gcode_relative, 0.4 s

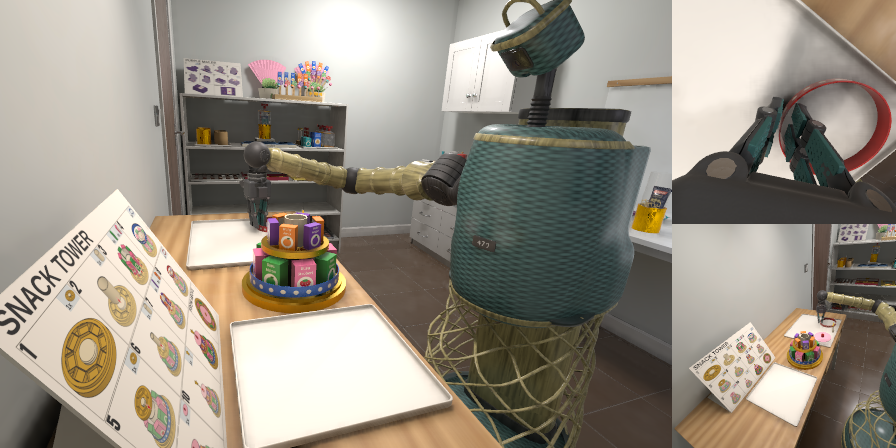R 485 -689 33, 0 0 -100, -100 4 0, 15. Camera 1007 442 400, -58 -76 -29, -80 60 5

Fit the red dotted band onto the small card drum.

G91 G1 X-0.2 Y0.5 Z1.4 A0.1 B0.0 C0.0 S0.4
